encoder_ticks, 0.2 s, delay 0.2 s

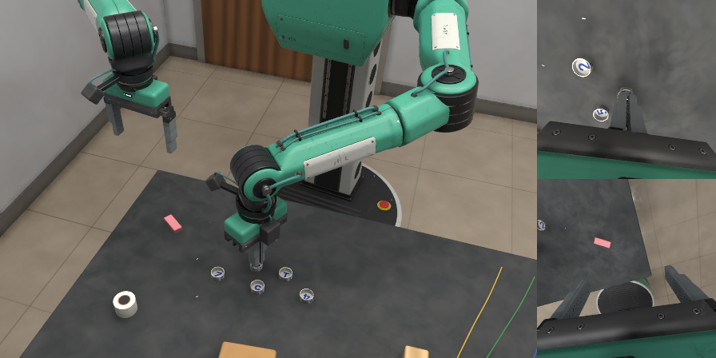R joints 96 26 -86 75 -87 98 -130, 693 -137 987, 0 0 -100, 0 -100 0, 110. L joints 88 19 -97 62 91 -83 -67, 743 125 829, 0 0 -100, -94 34 0, 3. Torso joints 543. Camera 1351 430 1630, -68 -32 -67, -43 90 1
3142,2339,1075,2904,1063,3166,570,110,3048,2262,950,2750,3086,1108,1287,3,543

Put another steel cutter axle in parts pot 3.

3142,2339,1075,2904,1063,3166,570,110,3045,2265,952,2751,3085,1114,1286,18,543
